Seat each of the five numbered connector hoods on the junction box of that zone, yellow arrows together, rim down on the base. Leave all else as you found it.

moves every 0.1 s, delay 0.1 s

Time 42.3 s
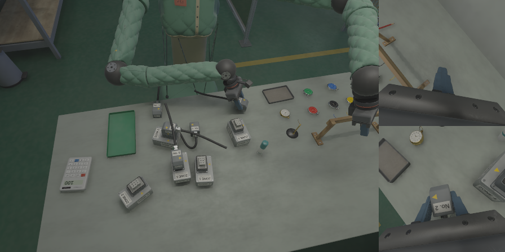C558 R559706412546587482465500407042e410678439 L648665345539586468436500423000e659619486

R498449500500501500500
R492448494500504500500
R484449487500508500500
R473460478500513500500
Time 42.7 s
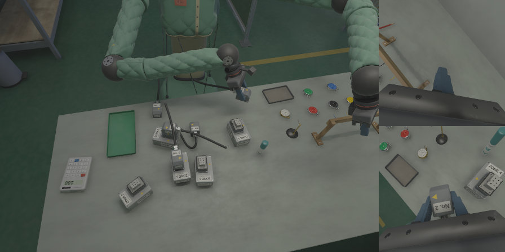C558 R556685409545587480459500409042e409667437 L648665345539586468436500423000e659619486

R466474471500517500500
R462485467500519500500
R462492467500519500500
R462497467499520500500
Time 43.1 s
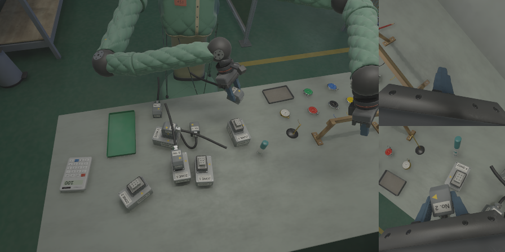C558 R541678395539587469437500422042e400662438 L648664345539586468436500423000e659619486

R462498468499520500500
R463498469500519500500
R462498468500519500500
R462498468500519500500
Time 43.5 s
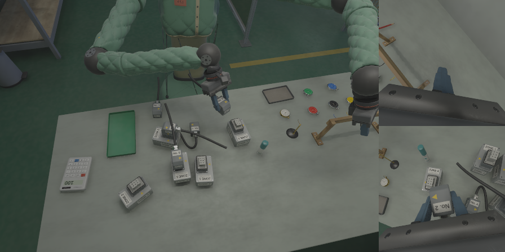C558 R526678381529587459418500443042e393661440 L648664345539586468436500423000e659619486

R462498468500519500500
R462498468500519500500
R463498469499519501500
R462497469499520501500
